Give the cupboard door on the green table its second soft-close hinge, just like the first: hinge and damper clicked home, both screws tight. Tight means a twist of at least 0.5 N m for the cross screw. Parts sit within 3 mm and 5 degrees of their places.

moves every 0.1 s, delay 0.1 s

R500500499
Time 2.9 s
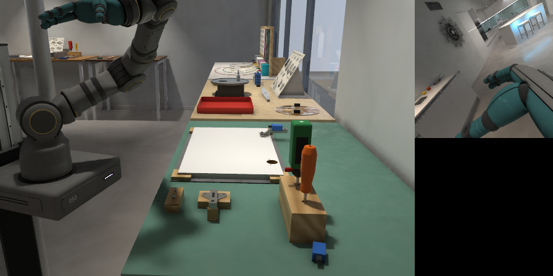C517 R445499409489524404401503512081t513490603i518589604m503590605e444535507

R500497499
R500490499e500490500
R500481499e500481500
R499475499e500474500
R500475499e500474500
R500479499e500479501
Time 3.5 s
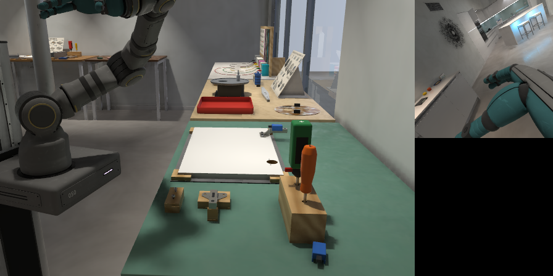C517 R445493409489524404401503512081t513490603i518589604m503590605e444530507

hold
hold
hold
hold
hold
R498500497501500500500
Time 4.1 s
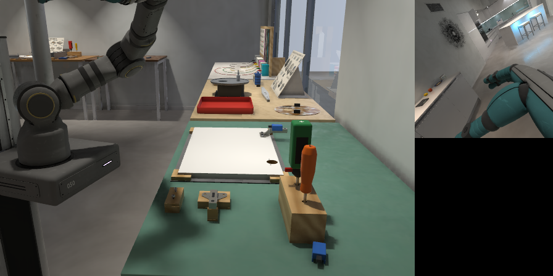C517 R445488409490524404401503511081t513490603i518589604m503590605e444524507

R494502495504500501500
R488505491507500503500e495488499
R482508487512500505500e491482500
R477513482516499507500e487476499
R473519478521498509500e483471497
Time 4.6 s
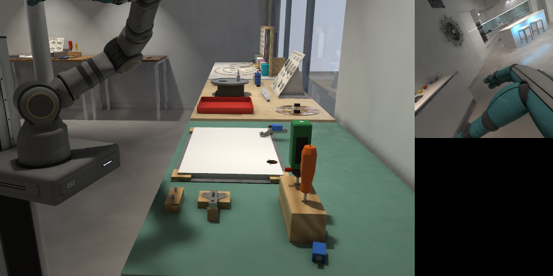C517 R441490406488533406401498512081t513490603i518589604m503590605e443521507

R471527476525496511500e479467496
R471534474529493514500e474463493
R473543474533489517500e469460490
R478551474536484519500e465459486
R485559477538479522500e461459481
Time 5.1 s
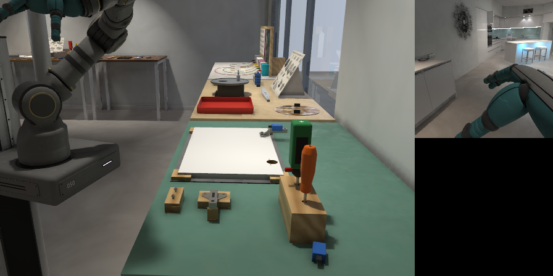C517 R428505396486565425403476497081t513490603i518589604m503590605e434507504

R494566482540474524500e457461476
R504571488540468525500e454464471
R513574496540462525500e452468465
R523575504538456525500e452473461
R532573513535451524500e452478457
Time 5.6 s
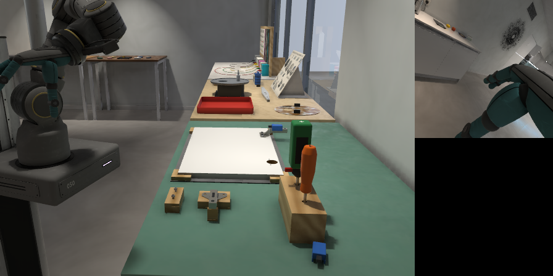C517 R429539392479593470436463433081t513490603i518589604m503590605e412488490

R540569523532446522500e454484453
R546562532528443520500e456491451
R549555541524442517500e460497449
R551546547519442514500e464503449
R550537552515443510500e468508450
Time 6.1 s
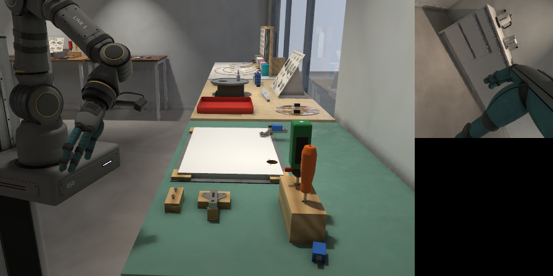C517 R447565407466593484518490402081t513490603i518589604m503590605e394484470

R547527555511445506500e471512452
R541519555508449503500e475514456
R536511553506454501500e480515460
R530506548504460499500e484516465
R524502542502467498500e488515471
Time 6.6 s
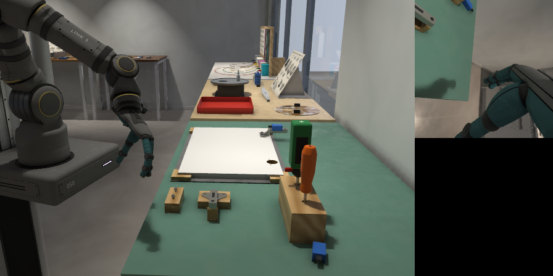C517 R465573430476593473580503440081t513490603i518589604m503590605e384490452

R518500535501474497500e490513477
R513498526500481497500e493510483
R508498516500488498500
R504499508
hold
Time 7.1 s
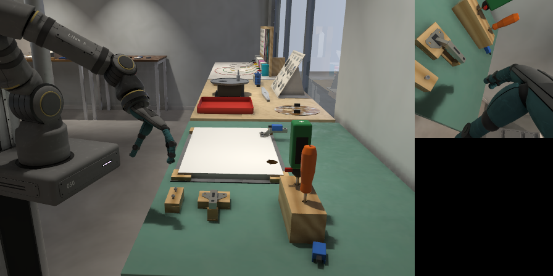C517 R470573440487594468593500464081t513490603i518589604m503590605e382494446

R501500500501499500500
hold
hold
R500500499
hold
hold
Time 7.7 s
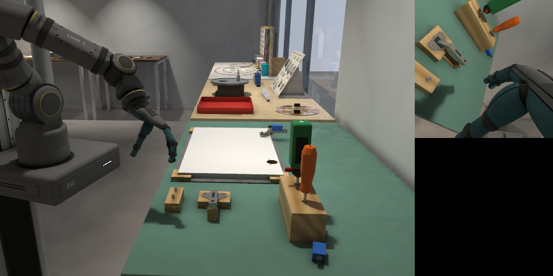C517 R470573441488594468594500465081t513490603i518589604m503590605e382494445

B506497509
B516492525
B528486542
R502501497500500500500 B537482554
B542480561
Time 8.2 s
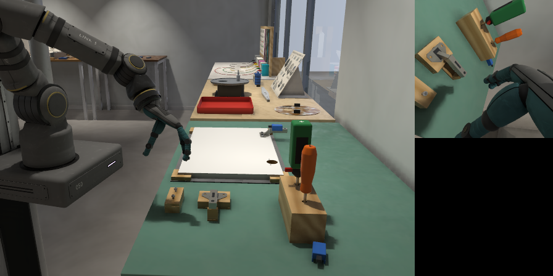C517 R480573443491594467596500474081t513490603i518589604m503590605e390494440

B542480562
B537482556
B529486544
B518491527
hold
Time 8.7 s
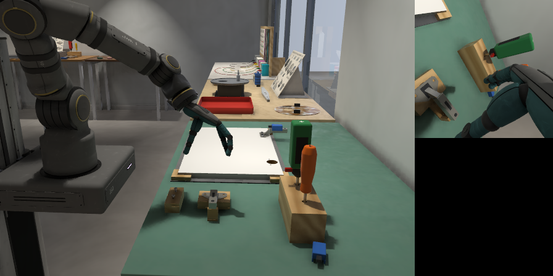C517 R503573449498594466600500493081t513490603i518589604m503590605e415494429

hold
R499499501
hold
hold
hold
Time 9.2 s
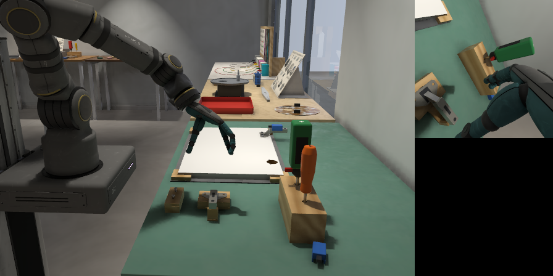C517 R503573450498594466600500494081t513490603i518589604m503590605e417494428

hold
hold
hold
Ri501500500m501500500
Ri502500500
Rm502500500
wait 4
R501510498t500504501i500493501m500496500
R503521496t500509501i500487501m500490500
R505535494t500511501i500486501m500488500
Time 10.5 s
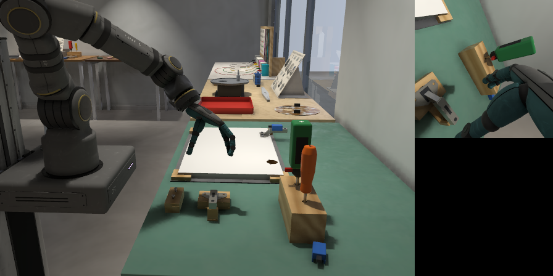C517 R503574449498594466600500494081t513492604i520585605m505587605e417494428

R505542493t500513500i500489500m500488500
R505542494t500511500i500489500m500488500
R504537495500501500500t500511500i500490500m500488500
R503530496t500506500i500496500m500490500
R502524497t500505500i500496500m500495500
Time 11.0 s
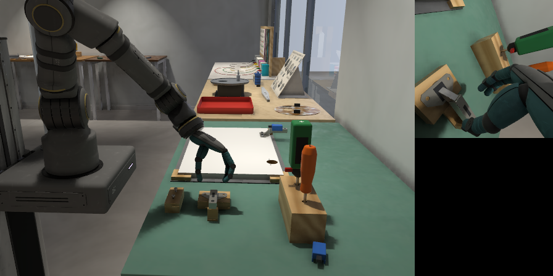C517 R505591447497594466600500493046t513509605i520566606m505568605e428493432

R501521498t500504500m500497500
R500518500t500504500
R500512500i500498500m500497500
Rt501511499i500494499m500494499
Rt500501500i501500500m500500499
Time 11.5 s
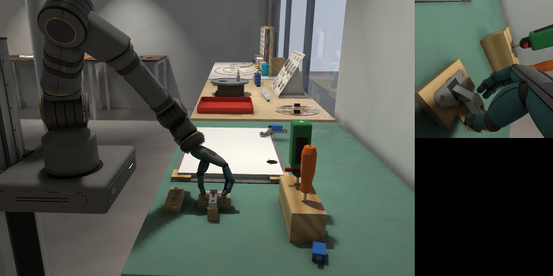C517 R505599446497594466600500493036t513514605i520563606m505563605e436498428

Ri500502500m500502500
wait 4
R501500499
hold
hold
hold
Rt500503500i500497500m500497500
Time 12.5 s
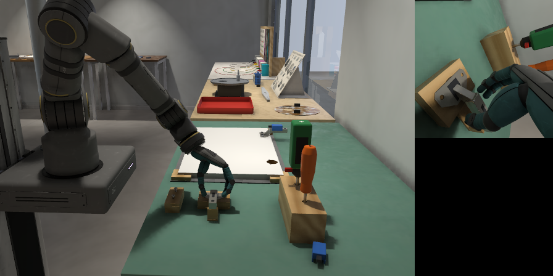C517 R505599446497594466600500493036t513515605i520564605m505564605e436498428

Rt500505500i500495500m500495500
Rt500505500i500495500
Rt500505500i500495500m500495500
Rt500504500i500495500m500495500
Rt500504500i500495500m500495500
Rt500504500i500494500m500495500
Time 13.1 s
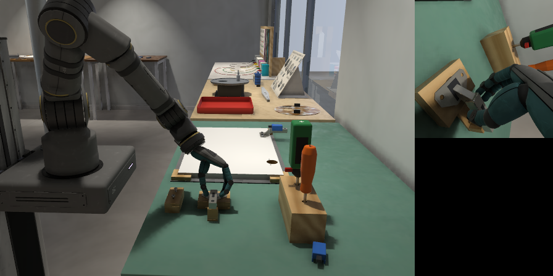C517 R505599446497594466600500493023t513522605i520557605m505557605e436498428

Rt500504500i500494500m500495500
Rt500505500i500494500m500495500
Rt500502499i500498499m500499499
Rt501512497i499495498m500496498
Rt502522492i498490496m499492496
Rt503527488i498487494m499488494
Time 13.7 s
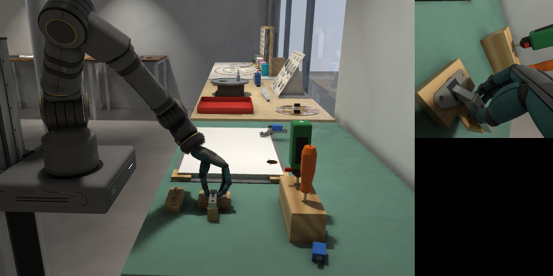C517 R505599446497594466600500493015t513525605i520551606m506552605e436498428

Rt503526489i498486495
Ri498485494m499487494
hold
hold
R501489500
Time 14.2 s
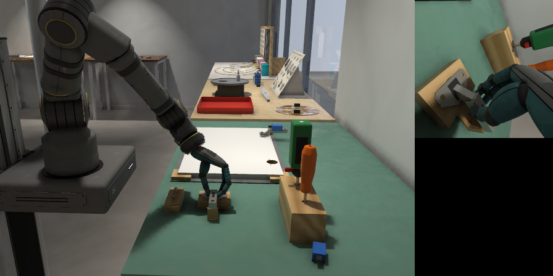C517 R505599446497594466600500493012t513526604i521551605m504551605e436498427

R502478501500499500500
R506471508500496499500
R512472516499493499500e490489513
R519481525498487498500
R524489530497481498500
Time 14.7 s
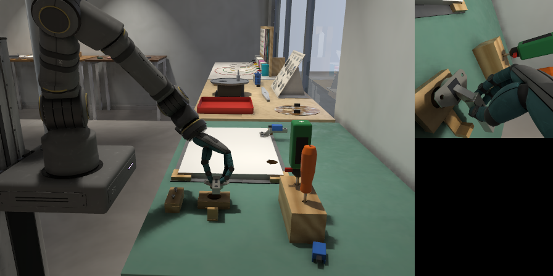C517 R508590449500594465600499498012t513526604i521551605m504551605e431494432

R526496533497478497500
R526498533496477497500
R526500534497476496500
R526500534496476496500
R526500534497476496500
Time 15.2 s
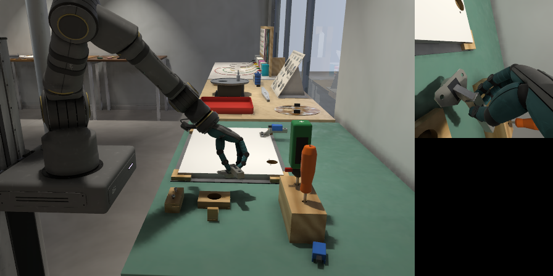C517 R519588464516591463595496530012t513526604i521551605m504551605e438496432

R526500534496476496500
R526500533497476497500
R526500532496476497500
R526500533497476496500
R526499533497476496500
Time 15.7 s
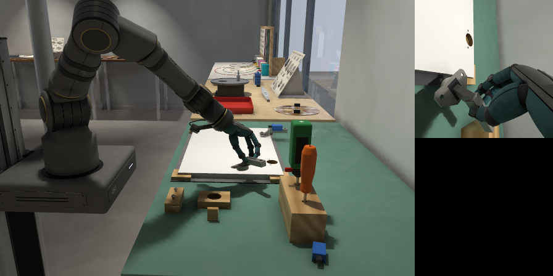C517 R532588480535588467576494565012t513526604i521551605m504551605e450503433

R526499533497476496500
R526499532496476496500
R526500532496476497500
R526501532497476497500
R526501533497476497500
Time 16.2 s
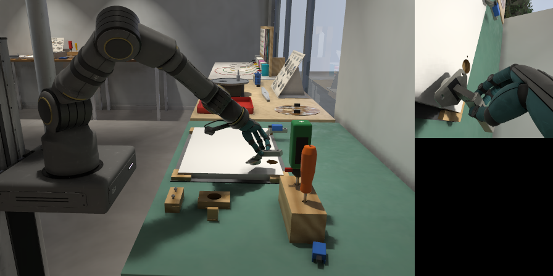C517 R543589493548585476552495586012t513526604i521551605m504551605e457506437

R527500532497477496500
R528496533497477495500
R528494532497477495500t502526489i497485494m501488495
R524495528497479497500
R518498522497483498500
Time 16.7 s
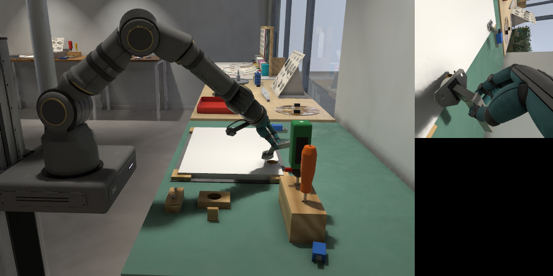C517 R555588507558581491519498598012t513526604i521551605m505551605e464505459

R511500513498490499500
R505500506499495499500
hold
hold
hold
